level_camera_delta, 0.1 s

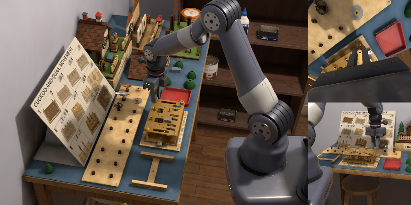R 11 1076 1274, 0 100 1, 48 -1 88, 15. Camera 1160, 0 65 76, 100 0 0

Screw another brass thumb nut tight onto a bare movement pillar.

R501501498499559500493
